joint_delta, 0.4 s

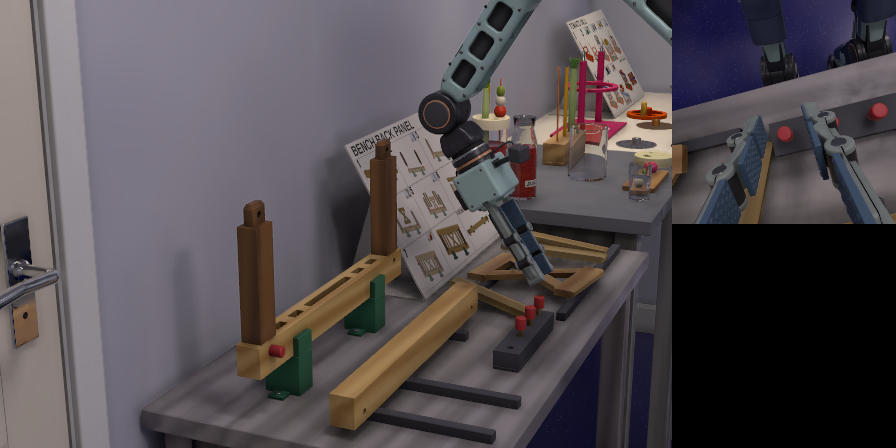R joints 17 46 9 102 -15 66 -2, 367 -94 871, -54 -4 -84, -7 100 0, 36. Torso joints 382. Base. Camera -190 1494 1419, 48 -83 -28, -87 -50 -2

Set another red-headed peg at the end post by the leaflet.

R501515495490496505497500 B500500500
